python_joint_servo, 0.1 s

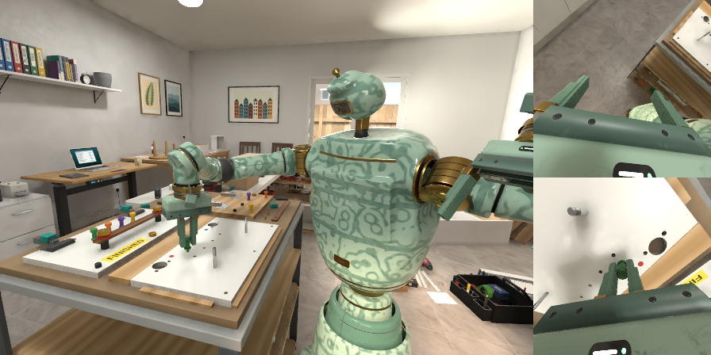R joints 94 27 -69 83 127 -134 13, 586 -163 80, 2 -3 -100, 100 -2 2, 17. L joints 149 100 -89 134 146 -115 56, 369 372 254, 54 -22 -81, -38 -92 -1, 110. Torso joints 226. Base. Camera 798 458 376, -58 -79 -20, -81 59 2
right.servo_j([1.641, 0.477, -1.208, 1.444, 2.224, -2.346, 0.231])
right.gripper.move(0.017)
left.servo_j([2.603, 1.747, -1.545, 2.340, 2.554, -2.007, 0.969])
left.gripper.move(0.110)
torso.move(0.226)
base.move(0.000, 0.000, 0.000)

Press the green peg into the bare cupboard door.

right.servo_j([1.639, 0.471, -1.210, 1.454, 2.223, -2.345, 0.228])
right.gripper.move(0.000)
